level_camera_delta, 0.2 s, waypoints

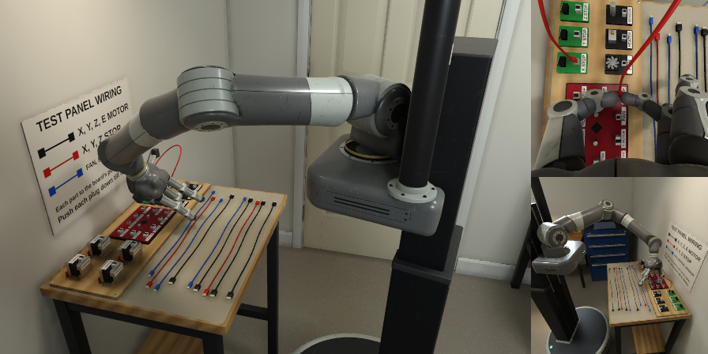R -308 642 1092, 20 84 50, 95 -5 -30, 2, tips 0 -14 158, 30 104 173, 0 12 161, -30 94 177. Base. Camera 694, 0 45 89, 100 1 0

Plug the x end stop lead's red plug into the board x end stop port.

R501507503500499500498t500506496i500503498m500491495r500499500 B500500500
